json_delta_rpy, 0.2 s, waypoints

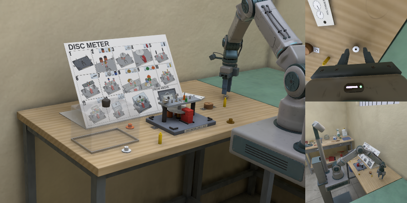R 603 -247 40, 0 1 -100, 38 -92 0, 43. Base. Camera -737 1322 631, 73 -61 -31, -63 -78 5

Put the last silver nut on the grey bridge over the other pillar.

{"arm": {"position": {"x": -1.1, "y": 0.9, "z": -10.1}, "rotation": {"roll": -0.5, "pitch": -0.1, "yaw": 0.0}}, "base": {"forward": 0.1, "left": 0.0, "turn_left": 0.0}}
